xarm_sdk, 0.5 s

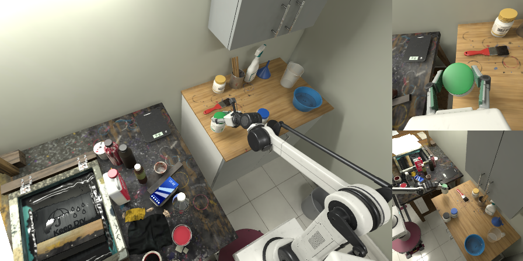R 770 -31 168, 71 13 -69, 18 -98 0, 69. Base. Camera 242 457 1101, 45 -30 -84, -45 -89 7
arm.set_servo_cartesian([769.9, -31.4, 167.7, -179.9, -46.3, 10.5])
arm.set_gripper_position(463)
base.move(0.0, 0.0, 0.0)

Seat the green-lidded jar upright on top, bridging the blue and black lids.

arm.set_servo_cartesian([751.6, -92.7, 193.8, -179.8, -46.3, 5.4])
arm.set_gripper_position(398)
base.move(0.0, 0.1, 0.0)
